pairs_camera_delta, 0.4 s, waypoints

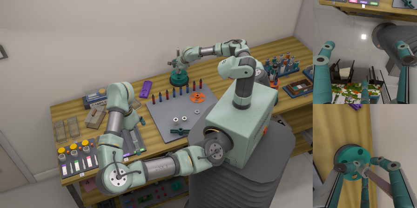R 134 -227 2014, -25 26 93, 29 -90 33, 36, tips 0 -11 147, 20 11 147, -37 22 146. L -101 128 1218, 8 68 73, 58 -63 52, 142, tips 0 82 147, 71 -41 147, -71 -41 147. Base. Camera 1429, -8 -68 -73

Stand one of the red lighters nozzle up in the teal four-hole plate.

R: position x=+3 y=-4 z=-17 grip=-1 thumb thumb_x=+0 thumb_y=+0 thumb_z=+0 index index_x=+0 index_y=+1 index_z=+0 middle middle_x=+2 middle_y=-1 middle_z=+0 | L: position x=+0 y=+0 z=+0 rotation rx=+0.0 ry=+0.0 rz=+0.0 | base forward=+0 left=+0 turn_left=+0.0
